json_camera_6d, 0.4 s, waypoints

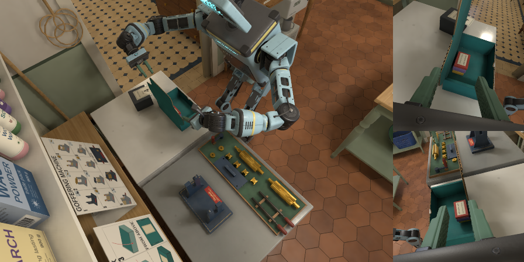R -255 -305 1199, 58 81 4, -78 57 -24, 30. L -33 -79 1092, -56 -22 80, 70 -65 31, 52. Base. Camera 1108, -9 -51 -85
{"right": {"position": [-0.255, -0.305, 1.199], "rotation": [0.222, -0.111, -0.969, -0.783, 0.572, -0.245], "gripper": 0.030}, "left": {"position": [-0.033, -0.079, 1.092], "rotation": [-0.448, -0.732, -0.513, 0.696, -0.646, 0.314], "gripper": 0.052}, "base": [0.000, 0.000, 0.000]}

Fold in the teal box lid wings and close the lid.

{"right": {"position": [-0.263, -0.298, 1.195], "rotation": [0.229, -0.125, -0.965, -0.771, 0.582, -0.258], "gripper": 0.030}, "left": {"position": [-0.076, -0.017, 1.090], "rotation": [-0.394, -0.762, -0.514, 0.761, -0.584, 0.282], "gripper": 0.052}, "base": [0.001, 0.000, 0.000]}
